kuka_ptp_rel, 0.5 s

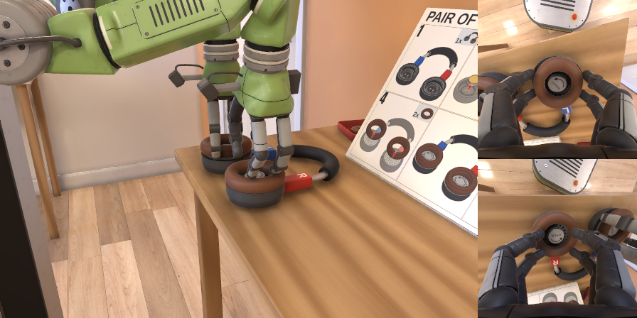R joints -7 -27 71 63 69 -141 -47, 422 -93 71, -9 22 -97, -39 89 24, 40, tips 18 -28 146, 18 28 147, -18 28 147, -18 -28 147. L joints -29 -42 81 61 44 -125 -9, 365 37 48, 0 0 -100, -12 99 0, 72, tips 19 46 147, 18 -42 147, -18 -43 147, -18 45 146. Torso joints 725. Base. Camera 426 -704 317, -5 93 -38, 100 4 -3

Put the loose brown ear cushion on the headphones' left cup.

R: GRIP(45.5)
R: SET_thumb({thumb_x 1.4, thumb_y 0.2, thumb_z 0.5})
L: PTP_REL {A1 -0.04, A2 0.60, A3 -1.45, A4 1.25, A5 0.38, A6 -0.63, A7 0.42}
L: GRIP(91.8)
L: SET_thumb({thumb_x 0.0, thumb_y 8.6, thumb_z 0.0})
L: SET_index({index_x 0.0, index_y -14.2, index_z 0.3})
L: SET_middle({middle_x 0.0, middle_y -14.8, middle_z 0.4})
L: SET_ring({ring_x 0.0, ring_y 13.7, ring_z 0.1})
